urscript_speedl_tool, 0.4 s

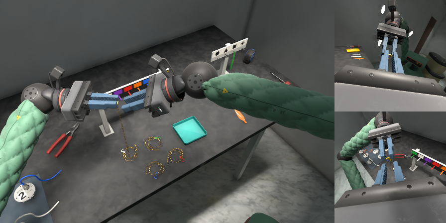R -106 485 439, -88 47 6, 7 0 100, 20. L -145 476 439, 100 -4 -8, -8 -2 -100, 11. Camera 845, 0 76 65, 100 0 0

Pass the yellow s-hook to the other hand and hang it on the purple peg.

speedl(in_tool([0.000, 0.005, 0.037, 0.00, 0.00, 0.00]), a=5) # right
rq_move(209) # right
speedl(in_tool([0.000, 0.000, -0.001, 0.00, 0.00, 0.00]), a=5) # left
rq_move(234) # left
